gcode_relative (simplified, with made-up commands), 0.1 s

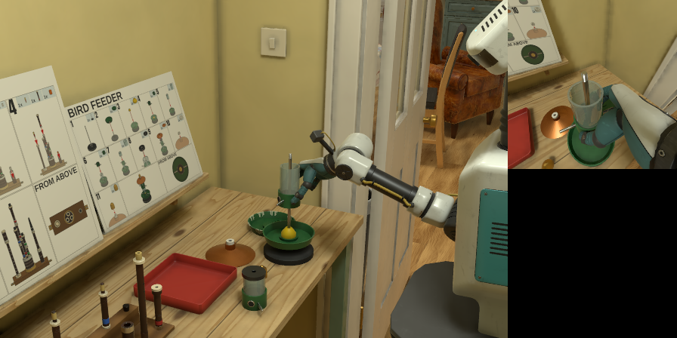R 574 -430 935, 46 40 -79, 66 -75 0, 53, tips 16 11 124, 24 79 125, 6 78 125, -10 42 56, -22 42 51. Base. Camera -52 1034 1623, 42 -83 -36, -89 -45 0

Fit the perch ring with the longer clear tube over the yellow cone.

G91 G1 X0.3 Y0.0 Z-14.5 A0.0 B0.0 C0.0 S38.6
